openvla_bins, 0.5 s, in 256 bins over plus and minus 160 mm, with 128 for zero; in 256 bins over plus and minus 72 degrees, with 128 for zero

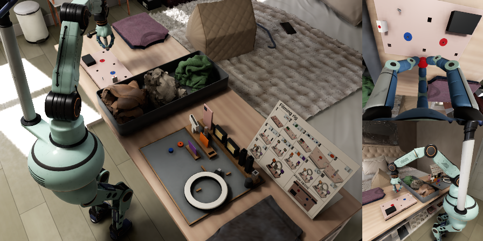R -417 -417 1905, 2 67 74, -23 -72 65, 16, tips 0 -16 146, 14 9 146, -14 8 146. Base. Camera 2098, -1 -67 -74

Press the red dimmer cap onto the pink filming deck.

86 137 200 128 121 120 3 128 128 128 128 128 128 128 129 129 128 128 128
